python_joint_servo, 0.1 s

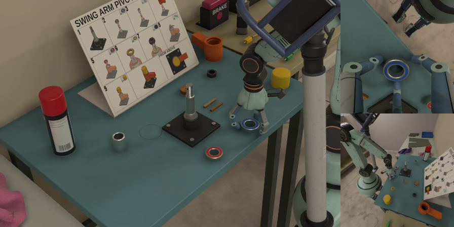R joints -14 -13 142 -4 43 -89, 233 59 15, 0 -1 -100, -28 96 -1, 72, tips 0 -44 147, 38 22 147, -38 22 147. Torso joints 247. Base. Camera -506 1112 1104, 56 -53 -63, -72 -70 -5
arm.servo_j([-0.251, -0.232, 2.470, -0.072, 0.750, -1.555])
arm.gripper.move(0.072)
arm.move_thumb(0.000, -0.044, 0.147)
arm.move_index(0.038, 0.022, 0.147)
arm.move_middle(-0.038, 0.022, 0.147)
torso.move(0.247)
base.move(0.000, 0.000, 0.000)

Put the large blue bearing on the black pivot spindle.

arm.servo_j([-0.252, -0.241, 2.464, -0.073, 0.765, -1.553])
arm.gripper.move(0.062)
arm.move_thumb(0.000, -0.039, 0.147)
arm.move_index(0.033, 0.020, 0.147)
arm.move_middle(-0.033, 0.020, 0.147)
